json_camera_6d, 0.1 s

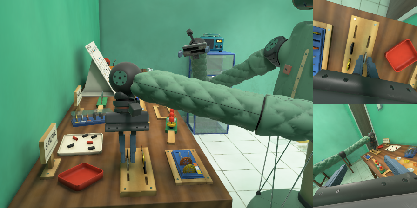R 163 -228 1271, -23 33 -92, -95 10 28, 110. L -75 142 750, 2 100 4, -99 2 -11, 13. Base. Camera 383, 2 -96 -27
{"right": {"position": [0.163, -0.228, 1.271], "rotation": [-0.188, -0.938, -0.290, -0.954, 0.105, 0.279], "gripper": 0.110}, "left": {"position": [-0.075, 0.142, 0.750], "rotation": [0.112, 0.039, -0.993, -0.994, 0.022, -0.112], "gripper": 0.013}, "base": [0.000, 0.000, 0.000]}

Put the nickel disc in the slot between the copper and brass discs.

{"right": {"position": [0.163, -0.228, 1.271], "rotation": [-0.187, -0.939, -0.290, -0.955, 0.104, 0.279], "gripper": 0.110}, "left": {"position": [-0.075, 0.145, 0.750], "rotation": [0.109, 0.040, -0.993, -0.994, 0.017, -0.108], "gripper": 0.013}, "base": [0.000, 0.000, 0.000]}
